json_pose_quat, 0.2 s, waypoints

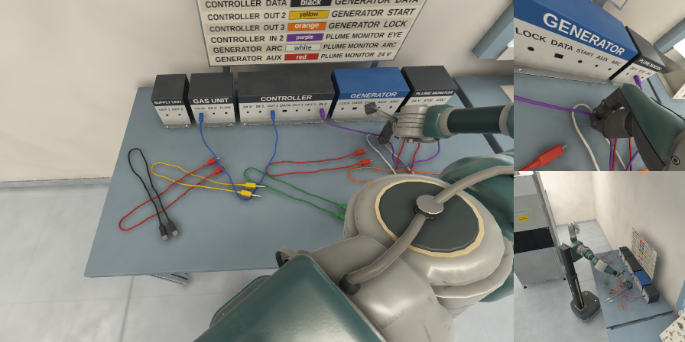R 226 -651 826, 1 -1 -100, 34 -94 1, 0, tips 17 41 125, 24 50 125, 7 47 125, -10 41 59, -22 41 53. Base. Head -37 60. Camera 103 -47 1442, 39 -30 -87, -61 -79 0
{"arm": {"position": [0.226, -0.651, 0.826], "rotation": [0.005, 0.985, 0.175, 0.006], "gripper": 0.000, "thumb": [0.017, 0.041, 0.125], "index": [0.024, 0.050, 0.125], "middle": [0.007, 0.047, 0.125], "ring": [-0.010, 0.041, 0.059], "little": [-0.022, 0.041, 0.053]}, "base": [0.000, 0.000, 0.000], "head": [-0.653, 1.052]}

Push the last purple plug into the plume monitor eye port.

{"arm": {"position": [0.226, -0.651, 0.821], "rotation": [0.004, 0.985, 0.173, 0.004], "gripper": 0.022, "thumb": [0.015, 0.027, 0.124], "index": [0.025, 0.066, 0.126], "middle": [0.007, 0.065, 0.125], "ring": [-0.010, 0.040, 0.065], "little": [-0.021, 0.039, 0.060]}, "head": [-0.652, 1.051]}
